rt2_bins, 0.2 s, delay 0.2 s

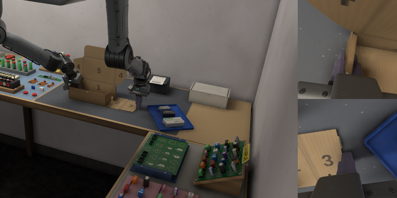R 405 -243 14, 0 -1 -100, -1 -100 1, 0. L 431 126 26, 56 0 -83, 0 -100 0, 13. Base. Camera -976 -685 736, 87 25 -42, 31 -95 9

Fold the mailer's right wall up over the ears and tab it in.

0 129 133 140 154 128 129 255 128 128 128 128 128 128 254 128 128 128
